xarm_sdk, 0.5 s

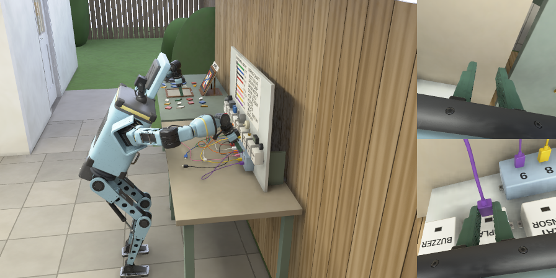R 657 -387 184, 50 0 -86, -1 100 -1, 19. L 405 445 253, 20 0 -98, 0 100 0, 30. Base. Camera 186 -2397 1160, 13 90 -41, 99 -14 0
right.set_servo_cartesian([656.6, -386.6, 183.8, -179.6, 30.3, -179.3])
right.set_gripper_position(145)
left.set_servo_cartesian([404.6, 444.6, 252.9, -180.0, 11.5, 179.9])
left.set_gripper_position(229)
base.move(0.0, 0.0, 0.0)

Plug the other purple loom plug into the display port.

right.set_servo_cartesian([666.9, -390.1, 181.0, -179.7, 30.3, -179.5])
right.set_gripper_position(0)
left.set_servo_cartesian([404.2, 444.6, 252.8, -180.0, 11.5, 179.9])
base.move(0.1, 0.0, 0.0)
